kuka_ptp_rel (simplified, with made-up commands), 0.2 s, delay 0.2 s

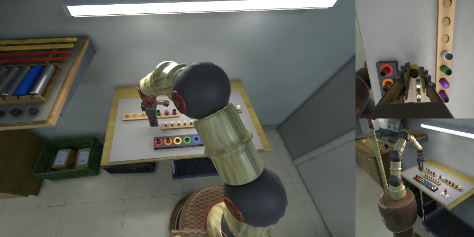R joints -35 20 27 87 1 45 -62, 521 348 104, 0 1 -100, 99 12 0, 22. Torso joints 286. Camera 49 199 859, 55 1 -83, 3 -100 0

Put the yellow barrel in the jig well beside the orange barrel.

PTP_REL {A1 2.44, A2 -5.47, A3 1.70, A4 6.28, A5 0.01, A6 -2.47, A7 -2.46}
GRIP(0.0)
